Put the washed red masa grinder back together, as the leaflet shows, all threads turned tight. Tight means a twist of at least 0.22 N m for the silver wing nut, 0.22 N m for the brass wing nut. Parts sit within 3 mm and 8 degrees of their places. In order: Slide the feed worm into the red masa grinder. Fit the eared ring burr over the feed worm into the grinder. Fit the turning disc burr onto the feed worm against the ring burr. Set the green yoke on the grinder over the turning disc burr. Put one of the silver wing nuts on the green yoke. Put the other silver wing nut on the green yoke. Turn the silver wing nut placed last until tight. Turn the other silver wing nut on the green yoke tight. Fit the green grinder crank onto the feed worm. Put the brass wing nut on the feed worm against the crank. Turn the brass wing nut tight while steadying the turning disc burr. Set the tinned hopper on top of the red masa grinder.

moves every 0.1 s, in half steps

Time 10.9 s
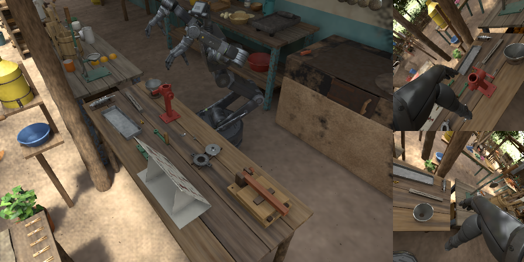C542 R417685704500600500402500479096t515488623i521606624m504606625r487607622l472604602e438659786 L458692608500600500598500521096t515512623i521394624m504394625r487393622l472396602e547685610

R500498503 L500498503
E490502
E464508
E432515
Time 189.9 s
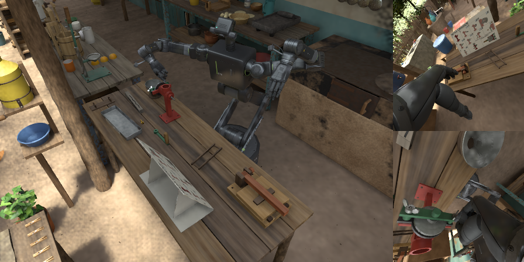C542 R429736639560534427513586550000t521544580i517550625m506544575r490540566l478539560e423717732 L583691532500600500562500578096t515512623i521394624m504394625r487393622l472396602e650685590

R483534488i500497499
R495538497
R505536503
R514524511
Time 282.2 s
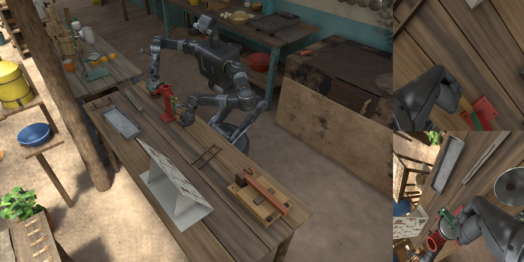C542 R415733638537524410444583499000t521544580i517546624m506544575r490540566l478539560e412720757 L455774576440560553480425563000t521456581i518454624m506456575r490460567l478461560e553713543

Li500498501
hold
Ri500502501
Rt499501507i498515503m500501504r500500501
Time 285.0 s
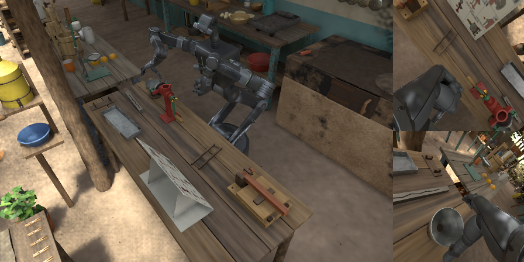C542 R401752676500600500408500540096t515469612i521623612m504625613r488625609l471621589e407700743 L482710569439560552480425563000t521456581i518453624m506456575r490460567l478461560e574699549

R500528503e502492497 L509474504
R500508500e503488500 L503484502
Re501496498
hold
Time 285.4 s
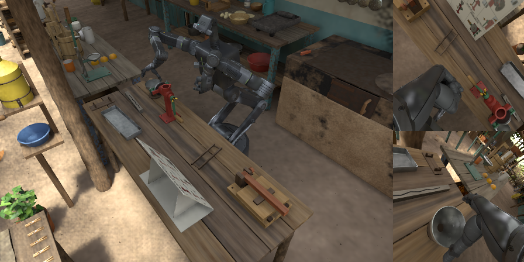C542 R401754676500600500408500540096t515469612i521623612m504625613r488625609l471621589e407698742 L483708569440560552480425563000t521456581i518453624m506456575r490460567l478461560e574699549

hold
hold
R503518502e501492498
R503538502e499496494
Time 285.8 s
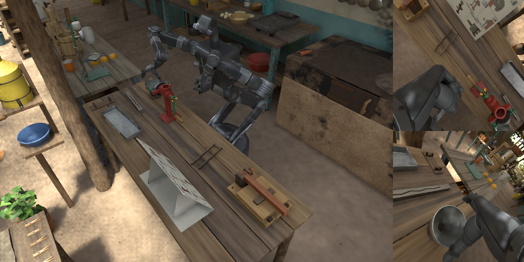C542 R401757676500600500408500540096t515469612i521623612m504625613r488625609l471621589e407698742 L483708569440560552480425563000t521456581i518453624m506456575r490460567l478461560e574699549

R503546502e496506492
R502546501e492514490
R500540500e495512494
R502534501
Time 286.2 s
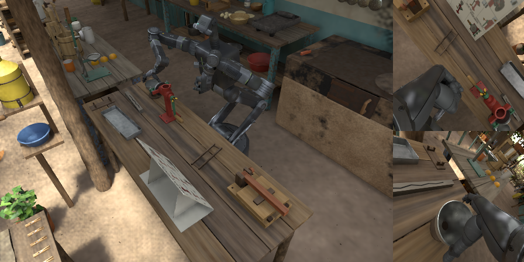C542 R401766676500600500408500540096t515469612i521623612m504625613r488625609l471621589e406700740 L483708569440560552480425563000t521456581i518453624m506456575r490460567l478461560e574698549

R502520501
hold
hold
Rt500503502i500499502m500497503r500498502l501497503
Rt500505503i500496503m500495504r500496504l501495505
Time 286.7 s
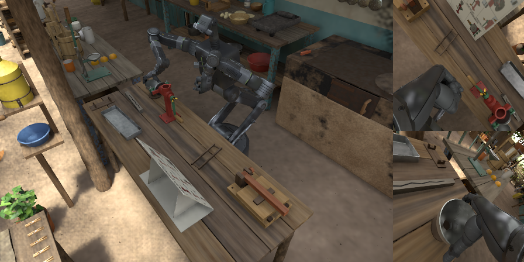C542 R401768676500600500408500540096t515470612i521624612m504624614r488624610l471620589e406701740 L483708569440560552480425563000t521456581i518453624m506456575r490460567l478461560e574698549

Ri500495504m500494504r500495504
Rt500498499i500494504m500494504r500494504l500496504
Ri500495503m500494503r500494504l500495504
Rt500498498i500495503m500495503r500495503l500495504
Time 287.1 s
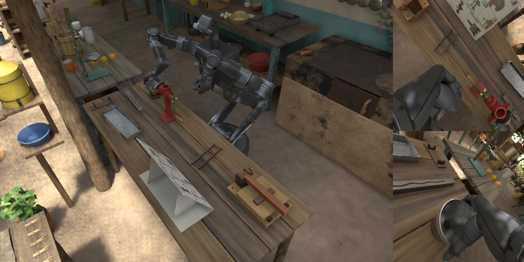C542 R402768676500600500408500540096t515470613i521617617m504616619r488617615l472614595e406701740 L483708569440560552480425563000t521456581i518453624m506456575r490460567l478461560e574698549

Ri500501500m500495503r500495503l500495504
Ri500501499m500496503r500495503l500495504
Rt500499500m500495503r500496503
Rm500495503r500496503l500494504
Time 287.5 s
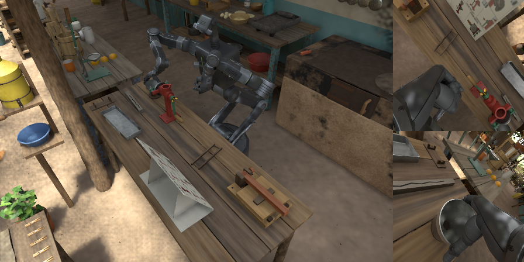C542 R401768676500600500408500540096t515469612i521617617m504610623r488611619l472607600e406701740 L483708569440560552480425563000t521456581i518453624m506456575r490460567l478461560e574698549

Ri500501500m500495502r500495502l500494504
Rt500503501i500501500m500499500r499499500l500501500
Rt500509505i500496502m500498500
Rt500515507i500491503m500495500
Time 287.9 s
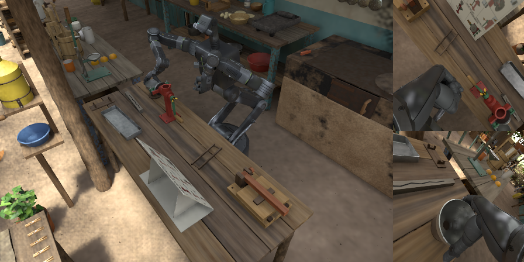C542 R401768676500600500408500540096t515470613i521618617m504608624r487608621l472604603e406701740 L483708569440560552480425563000t521456581i518453624m506456575r490460567l478461560e574698549

Rt501515507i500491503
Rt500512505i500490504m500490502r500499501l500501500
Rt499511503i499490504m500488502r500496501l500498501
Ri499489505m500487502r500495501
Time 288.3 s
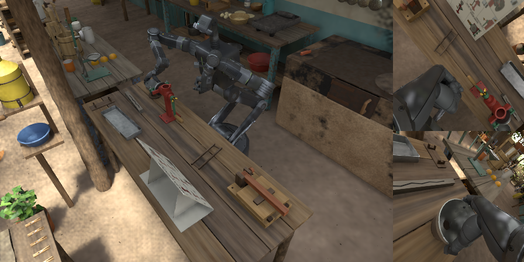C542 R402768676500600500408500540096t516482620i521613619m504608625r487608621l472604602e406701740 L483708569440560552480425563000t521456581i518453624m506456575r490460567l478461560e574698549

hold
Rt497507502i499488505m501486502r501495501
hold
hold
Rt496508502i500487504m501487501r500498501
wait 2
R502486501t497507501r501496501
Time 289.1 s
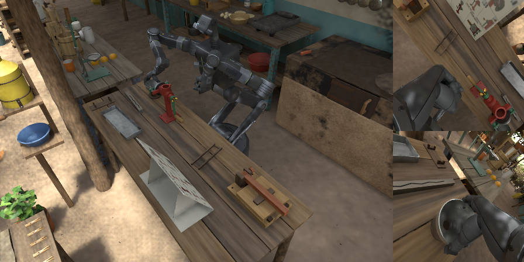C542 R401768676500600500408500540096t516482619i522613619m504607625r487606621l472603603e406701740 L483708569440560552480425563000t521456581i518453624m506456575r490460567l478461560e574698549

R502470501
R500458500499500502500
R502454501
R502456501
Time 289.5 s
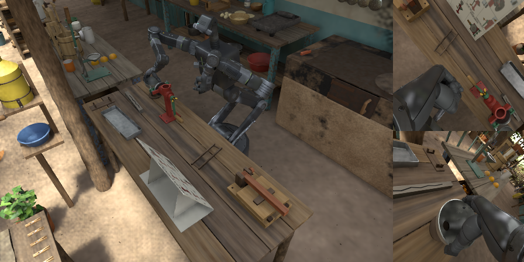C542 R401761676500600500408500540096t515482619i522612620m504606625r488605622l472603603e407698741 L483708569440560552480425563000t521456581i518453624m506456575r490460567l478461560e574698549

R502456501
R501456498e509472501
R503450495500498500500t496506502i498490504m502488501e513458499
R508434489500496500500e518442495
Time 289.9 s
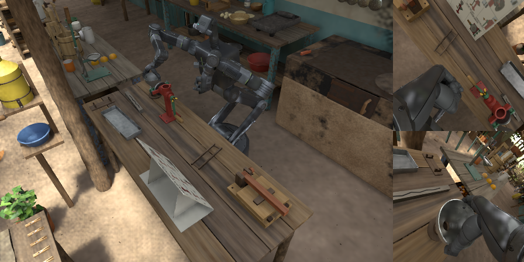C542 R402753676500600500408500540096t515482619i522611620m504606625r488605622l472603603e409692742 L483708569440560552480425563000t521456581i518453624m506456575r490460567l478461560e574699549

R510414482500494500500e525430493
R514392476500494500500e534416487
R518380471500492500500e536422484
R524376458500490500500e531432470
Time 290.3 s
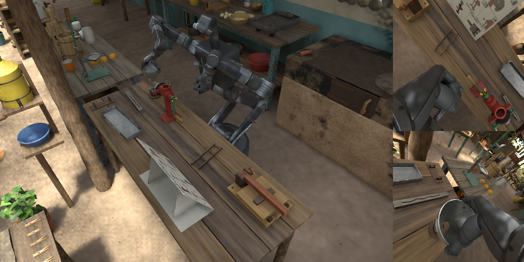C542 R404734671500600500407500536096t514481619i522612620m504606625r488604622l472603603e415677739 L483708569440560552480425563000t521456581i518453624m506456575r490460567l478461560e574698549

R529382445500490500500t498507502r500497501e525440454
R537402426500490500500e525440430
R545424407500490500500e525444412
R553444393500490500500e526450396
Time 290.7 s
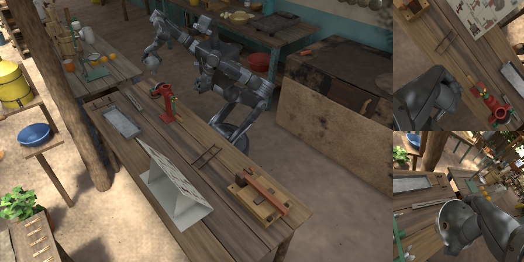C542 R411712658500600500404500529096t515481619i522612620m504606625r487604622l472603603e421664725 L483708569440560552480425563000t521456581i518453624m506456575r490460567l478461560e574699549

R558456386500490500500e534456389
R558466386499490502500e552452395
R556468388497490500500e558462396
R556466388497492500500e553478396
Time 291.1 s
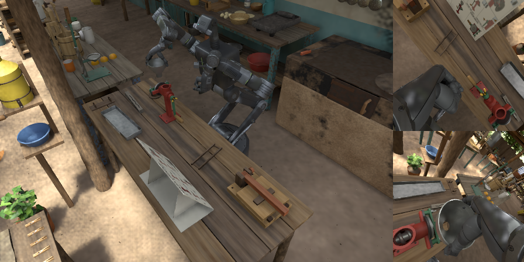C542 R424703631500600500402500521096t515481619i522612620m504606625r487604622l472603603e431655703 L483708569440560552480425563000t521456581i518453624m506456575r490460567l478461560e574699549

R554468391498492499500e551492396
R547480406500492500500t499507502
R538496424499492502500
R523516457497496500500
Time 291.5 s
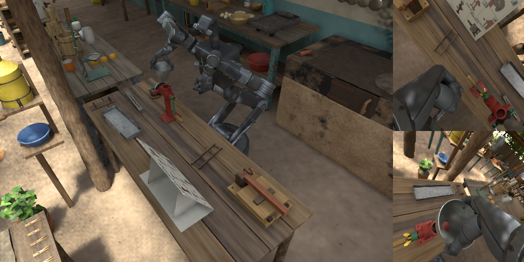C542 R435699610500600501401500515096t516481619i522612620m504606625r487604622l472603603e441654683 L483708569440560552480425563000t521456581i518453624m506456575r490460567l478461560e573698549

R508528486
R499522502
R499508504
hold
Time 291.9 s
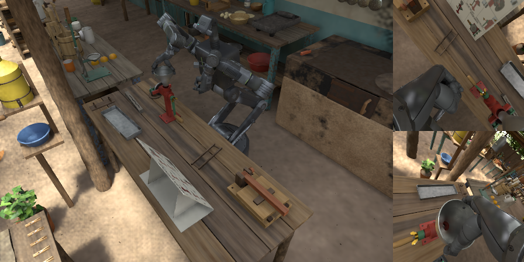C542 R436704607500600500401500515096t516481619i522612620m504606625r487604622l472603603e440656681 L483708569440560552480425563000t521456581i518453624m506456575r490460567l478461560e573698549

hold
hold
hold
Rt496507502i498490503m501487501r500496501
hold
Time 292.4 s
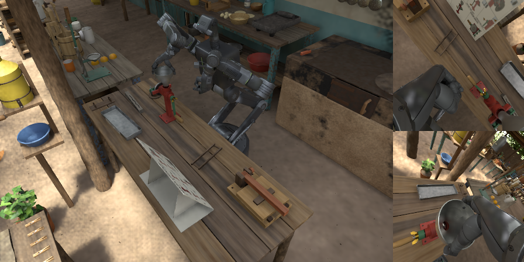C542 R436704607500600500401500515096t516481619i521612620m504605625r487604622l472603603e440656681 L483708569440560552480425563000t521456581i518453624m506456575r490460567l478461560e573698549

R499496504
hold
R499496504
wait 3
R499502504
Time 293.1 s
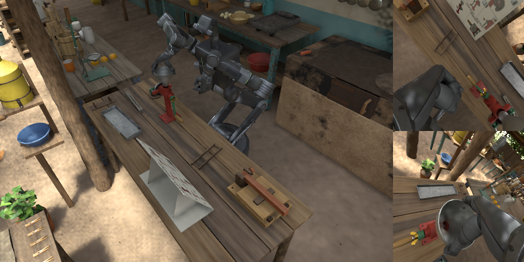C542 R436704608500600500401500515096t516480619i521611620m504605625r487604622l472603603e440656681 L483708569440560552480425563000t521456581i518453624m506456575r490460567l478461560e573698549

R499506504500500503500
R499508504
R501508506
R501510506
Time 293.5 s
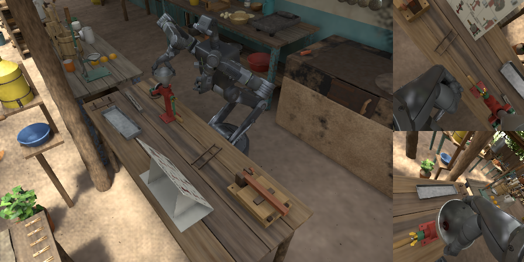C542 R436706608499600500401499515096t516480619i521611620m504605625r487604622l472603603e439656681 L483708569440560552480425563000t521456581i518453624m506456575r490460567l478461560e573698549

R500510503
hold
R500500503
hold
hold
